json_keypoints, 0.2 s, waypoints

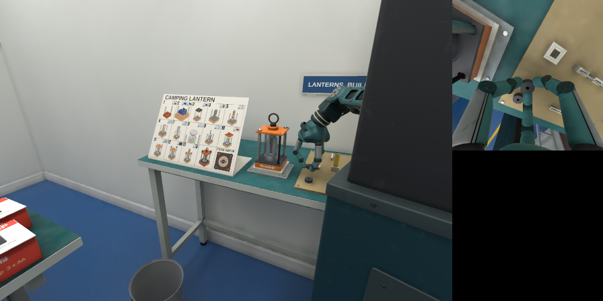R 303 334 38, 0 0 -100, 29 -96 0, 20, tips 0 -19 152, 16 9 152, -16 9 152. Base. Camera -408 41 370, 66 66 -35, 70 -72 -2
{"arm": {"points": [303.1, 334.5, 158.4, 296.8, 353.3, 38.4, 308.5, 314.6, 38.5], "thumb": [0.0, -18.7, 151.7], "index": [16.0, 9.3, 151.9], "middle": [-15.8, 9.1, 151.6]}, "base": [0.0, 0.0, 0.000]}

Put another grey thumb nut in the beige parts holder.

{"arm": {"points": [302.8, 334.1, 138.3, 299.0, 346.2, 18.3, 306.4, 322.0, 18.3], "thumb": [0.0, -9.9, 147.7], "index": [4.1, 1.3, 146.0], "middle": [-4.9, 1.2, 145.5]}}
